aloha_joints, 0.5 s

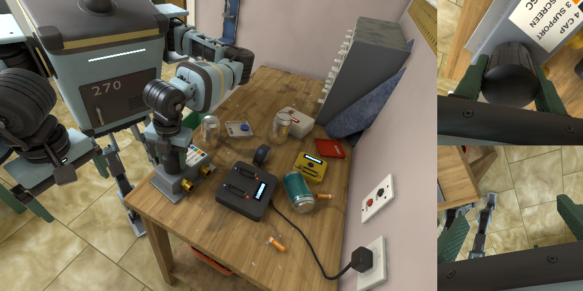R joints 100 44 -58 104 88 -116 39, 476 -249 1085, -1 0 -100, 31 -95 0, 110. L joints 109 10 -86 92 89 -94 -153, 451 -21 999, 0 0 -100, 82 57 0, 53. Torso joints 456. Base. Camera 828 -215 1464, -52 51 -69, 65 75 7
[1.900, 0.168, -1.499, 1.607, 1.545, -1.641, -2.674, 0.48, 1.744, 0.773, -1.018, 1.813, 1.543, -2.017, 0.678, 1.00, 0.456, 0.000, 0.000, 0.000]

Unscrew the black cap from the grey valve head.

[1.895, 0.168, -1.494, 1.605, 1.543, -1.646, -1.733, 0.39, 1.744, 0.772, -1.018, 1.813, 1.543, -2.016, 0.678, 1.00, 0.456, 0.000, 0.000, 0.000]
